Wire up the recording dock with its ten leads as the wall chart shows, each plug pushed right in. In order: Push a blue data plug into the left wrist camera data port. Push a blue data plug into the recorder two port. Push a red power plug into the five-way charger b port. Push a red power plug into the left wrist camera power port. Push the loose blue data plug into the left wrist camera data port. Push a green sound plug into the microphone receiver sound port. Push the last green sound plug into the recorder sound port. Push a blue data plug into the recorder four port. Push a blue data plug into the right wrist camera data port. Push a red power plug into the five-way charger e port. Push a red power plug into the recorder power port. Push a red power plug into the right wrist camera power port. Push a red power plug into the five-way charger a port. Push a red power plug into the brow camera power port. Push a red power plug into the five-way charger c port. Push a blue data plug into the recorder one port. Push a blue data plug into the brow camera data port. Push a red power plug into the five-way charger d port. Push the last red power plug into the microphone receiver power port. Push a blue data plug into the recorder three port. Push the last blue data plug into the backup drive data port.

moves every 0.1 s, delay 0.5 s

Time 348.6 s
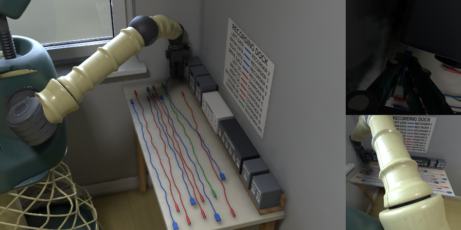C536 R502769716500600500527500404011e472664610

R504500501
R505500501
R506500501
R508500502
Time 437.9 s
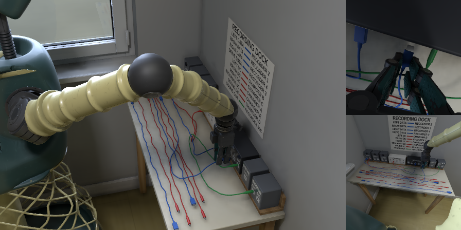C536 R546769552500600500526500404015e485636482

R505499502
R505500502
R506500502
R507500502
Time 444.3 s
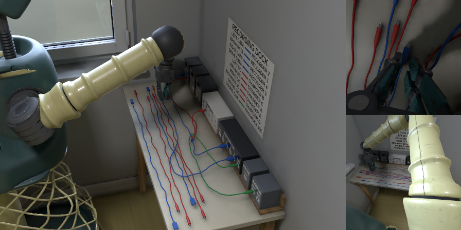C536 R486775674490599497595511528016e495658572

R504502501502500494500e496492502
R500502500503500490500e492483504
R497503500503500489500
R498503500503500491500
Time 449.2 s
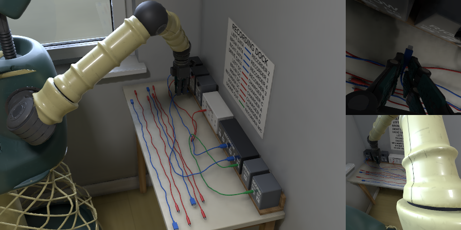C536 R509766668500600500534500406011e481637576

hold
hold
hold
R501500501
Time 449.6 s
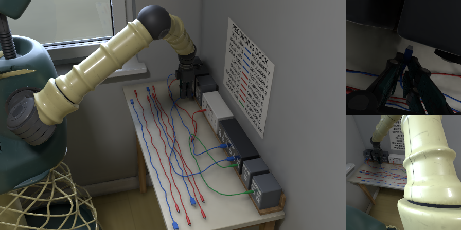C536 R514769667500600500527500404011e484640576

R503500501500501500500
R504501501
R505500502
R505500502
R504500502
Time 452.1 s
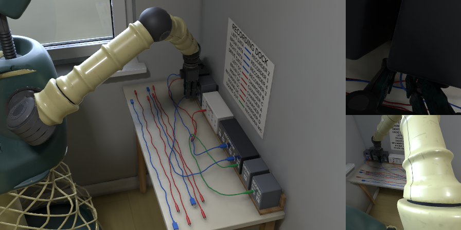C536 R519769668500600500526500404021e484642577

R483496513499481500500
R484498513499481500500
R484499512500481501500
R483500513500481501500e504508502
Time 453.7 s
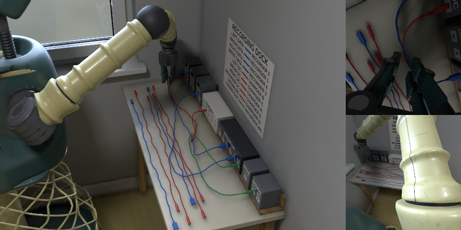C536 R492759685501600500593499464021e482642581

R482513511500483500500e503515510
R486521509500486501500e504519510
R491527506500490501500e503518510
R496525503e502514508
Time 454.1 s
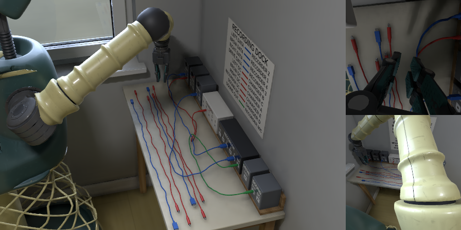C536 R484760690501600500600499493021e482646584

R498517500e502509504
R499510499
R500506500
R500503501
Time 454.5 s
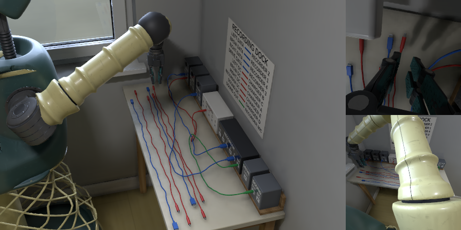C536 R477767695500600499599500516021e482651589

hold
hold
hold
R500501501500500503496
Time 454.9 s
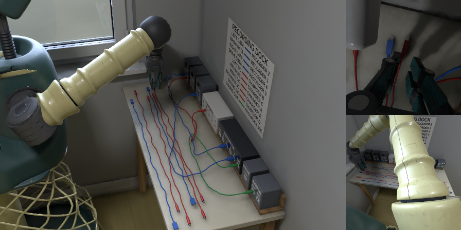C536 R477774695500600499598500518021e483656592

R500502502499500506500
R499504504499500510500
R498506505498500512500
R499507504498500510500
R499508503499500506500
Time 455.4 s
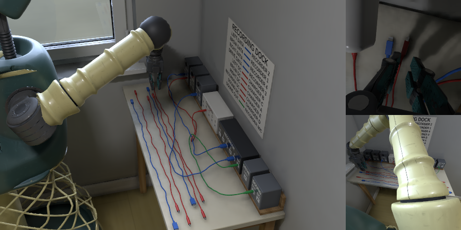C536 R477774695500600499598500518021e483656592

R498508501500500503500
R498508501
R499507500
R499505500
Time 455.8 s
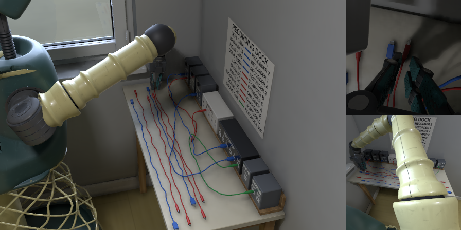C536 R476776697487599497597513518017e487665591

hold
hold
R499503499500500500483
hold
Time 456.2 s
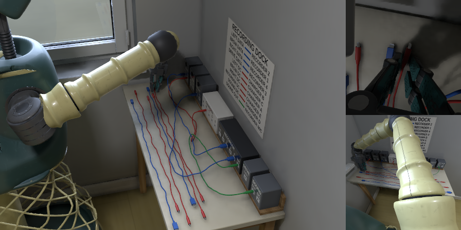C536 R476779698481598497596520518017e489670592

hold
hold
hold
hold
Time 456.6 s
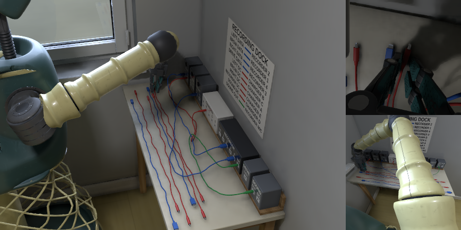C536 R476780698481598496597519518017e489670592

R502491501e502499496
R504478501500502500500e502493493
R508463501500506500500
R509454500499509499500
R513453493499513498500
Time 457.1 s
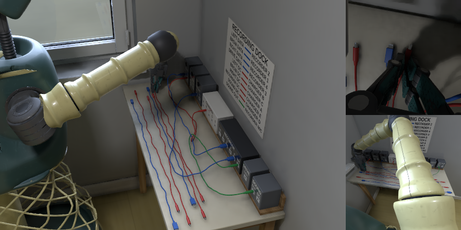C536 R476780697481598496597519518008e489670592

R516459484498517498500
R520473470498518499500e504472468
R522487460498518498500e508477462
R523497453499519498500
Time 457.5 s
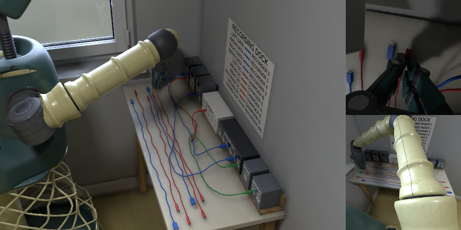C536 R477772698481598497597519514008e489666589

R523499452498519498500
R522499451498518498500e503479462
R523499452498518498500e502481462
R523500451498519498500e500481464
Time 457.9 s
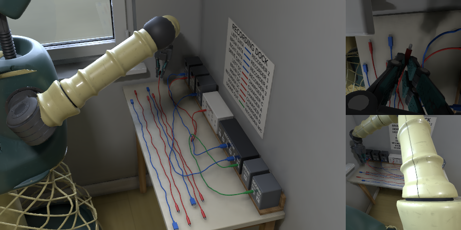C536 R484755691484599499598516491008e488652580

R523499451498519498500e498481465
R522499452498518498500e496482467
R523499451497518498500e495483468
R523499451497519498500e494484469
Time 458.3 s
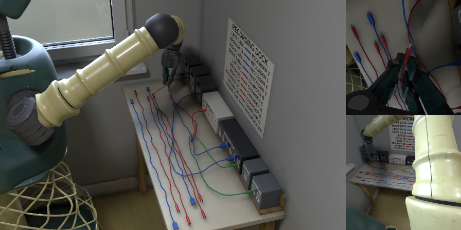C536 R494754670488599502592512463008e490642563

R523499452498519497500e493484470
R522499452498518497500e492485471
R523499451498518498500e492486472
R523500452498519498500e491488474
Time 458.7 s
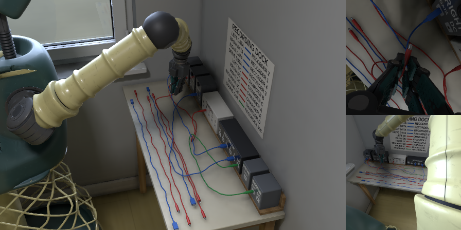C536 R504754649491600503578509439008e490634547

R522503454498518498500e492490478
R519512463498515498500e497496487
R517520474498511498500e503503497
R513529484498507499500e508509506
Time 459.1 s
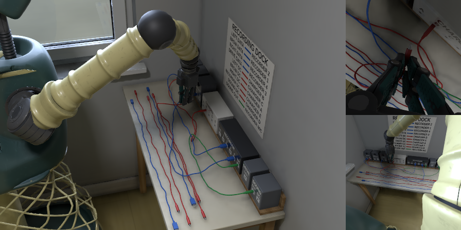C536 R514754628496600503558505419008e487627533

R511530491499505499500e509512509
R510522497
R510513500500501499500
R508505501
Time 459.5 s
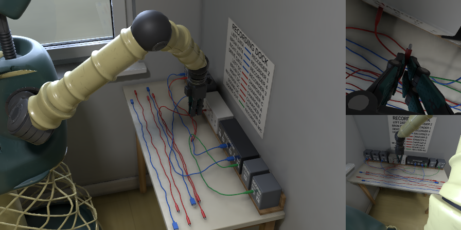C536 R524755609499600502535502406008e485624523

R504502501
R502500501
R501499501
hold
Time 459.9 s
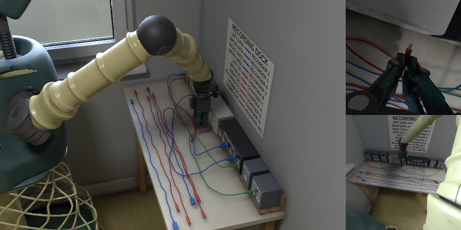C536 R529767604500600500528500404008e488629525

hold
hold
R502500501
R504500502500501500500
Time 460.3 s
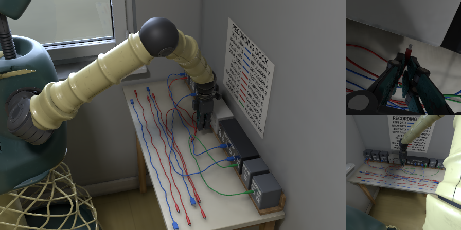C536 R531769604500600500527500404008e489630526

R505500503
R504500502
R504500502
R505500501
R506500502
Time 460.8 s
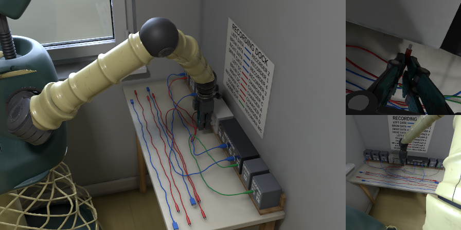C536 R532769604500600500527500404008e490630526

R507500502
R508500503
R509500503
R510500503
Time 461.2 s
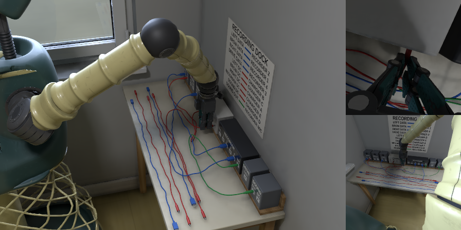C536 R534769605500600500526500404008e490631527

R508500503
hold
hold
R503500501
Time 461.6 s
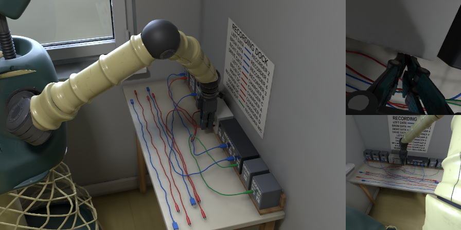C536 R535768605499600500526500404008e491632527

R500500500501500498510e499498497
hold
R499500500
hold
R499497500
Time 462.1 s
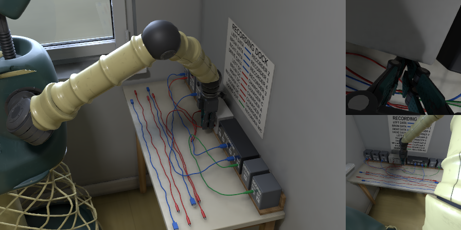C536 R536768606499600499526500404008e491633528

R497488499
R494478498500500500504
R491468496500501500500
R491466491499503500500e485481483
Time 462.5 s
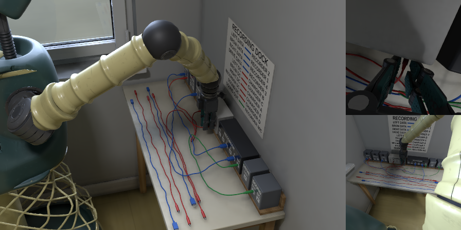C536 R536769606500600500526500404019e491633527

R493475481500509501500e486483480
R494488471500515501500e487485480
R496495466500518500500e487486481
R496498465499519500500
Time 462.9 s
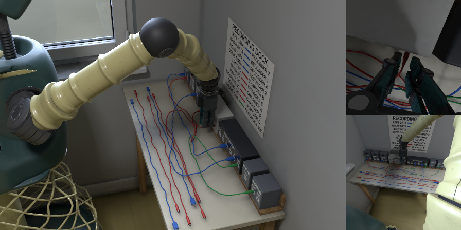C536 R535764605501600500526500404022e489629525

R496498465500518500500
R496499466500518501500
R496499465500519501500e487490484
R495499465499519500500e487489485
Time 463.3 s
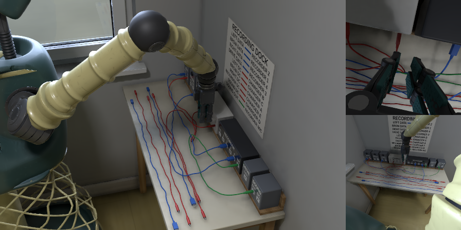C536 R532753597500600500514500401023e482621517

R495498465499518500500
R495499465499518500500
R495500465499518500500
R495500465500518500500
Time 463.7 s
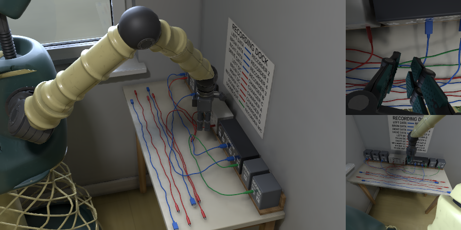C536 R530753582500600501486501401023e477616510

R495499465500518500500e486492486
R494499464499518500500e486492487
R494500464499519501500
R493500465500519500500
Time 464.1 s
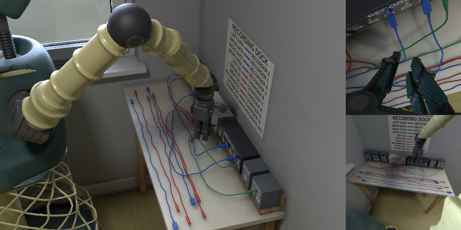C536 R528752567500600500459500409023e471611503

R493501465500518500500
R493500464499518500500
R494501465499518500500e488493493
R494501465499518500500e489495491
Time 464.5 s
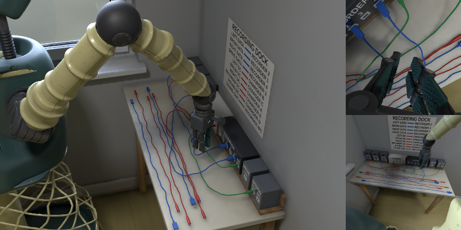C536 R526753551501600500436501423023e464607498

R493505466499518501500
R493511469500516500500
R495521477500512500500
R497529485499507500500
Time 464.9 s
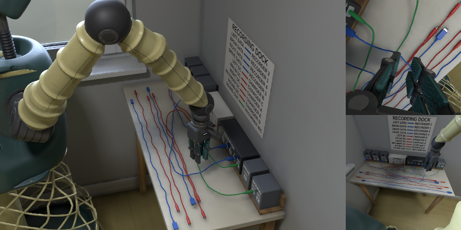C536 R523753536500600501417501444023e458603494

R499532493499503500500e523514510
R500531499e523515509
R499524501e518513508
R499516500
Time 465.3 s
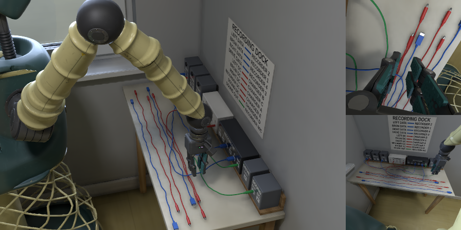C536 R520756521500600501405501468023e455602490

R500509500
R500505500
hold
hold
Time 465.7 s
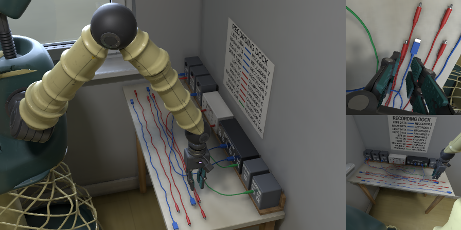C536 R520769517500600500403500474023e464608493

hold
R499500501
hold
R501501502499500502491
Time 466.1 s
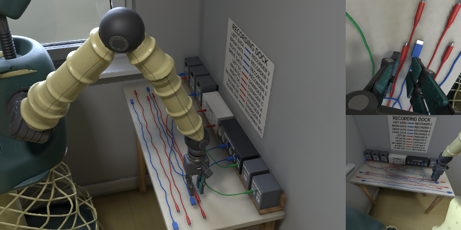C536 R520774517500600500403500474023e468611495

R502502503498501506500
R504505505497501510500
R504507506497500512500
R503509505498500511500
R501510504498500507500e515515499
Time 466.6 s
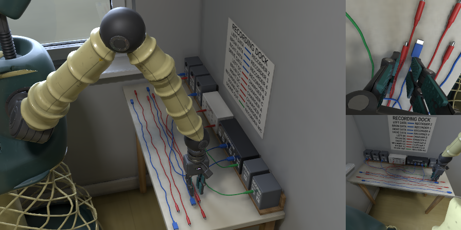C536 R519774517500600500403500474023e468611495

R502509502499500503500e510511500
R505506502
R508502503
R510500503
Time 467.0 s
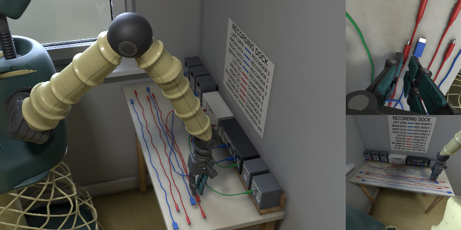C536 R521776519488599496404487475014e473615496

R508501501500500498500
R505502499501500495500
R502502497502500492500
R501503495503500490500
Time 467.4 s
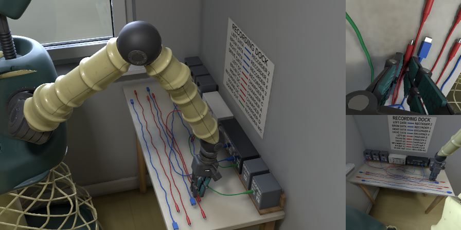C536 R522780520481598495405480475013e478621497

R499503495503500490500
R499503495502500492500
R499503496501500495500
hold
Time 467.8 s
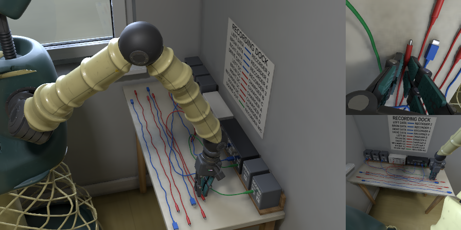C536 R525780521484599495405483475013e478621497

R499503498500500499500
hold
R499503498500501500493
R500503499500501500487
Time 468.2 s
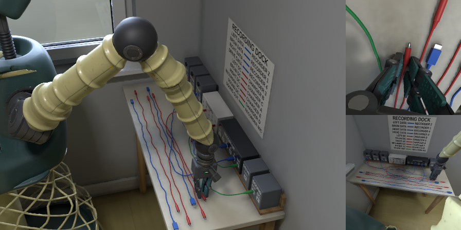C536 R526780519497600500403497474013e475618497

hold
hold
hold
hold
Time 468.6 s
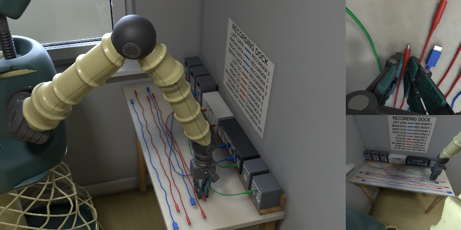C536 R526780519500600500403500474013e475617497

R500492499500499500500e494495495
R500480499500498500500e486489490
R500464500500495500500e476482484
R500454502500490500500e470479481
R500454507499486500500e471481481
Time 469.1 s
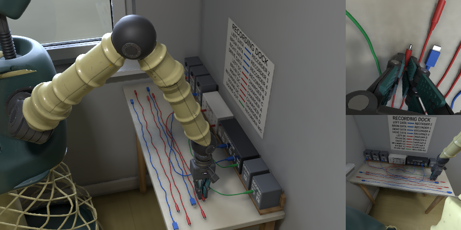C536 R525781519500600500403500475008e475617497

R500460512499484500500
R501472519500483501500
R502483525500482501500
R503493529500482500500
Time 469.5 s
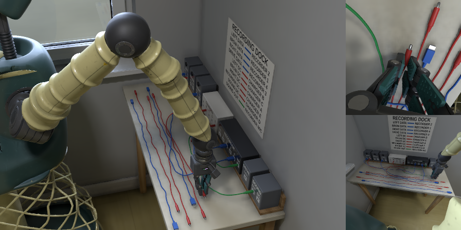C536 R526772518500600500404500471008e469612493

R502497532500481500500e509506503
R502499532500481500500
R502500532501482500500
R502500533501482500500
